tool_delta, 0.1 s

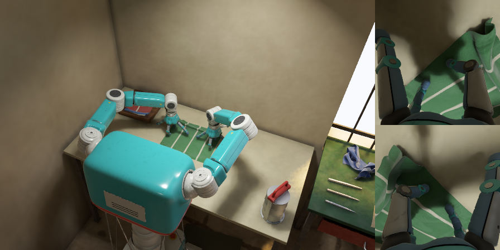R 141 1443 1300, 1 100 -1, -40 -1 -92, 46, tips 0 -30 123, 96 0 108, 0 30 123, -93 0 112. L -88 1444 1399, 0 100 -1, 40 1 91, 47, tips 0 30 123, 95 0 110, 0 -30 123, -96 0 108. Base. Camera 1460, 0 71 71, 100 0 0

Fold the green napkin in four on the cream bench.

R500499502500500500499t500499500i499500501m500500500r497500497 L499500503t500500500i502500498m500500500r500500500 B500500500
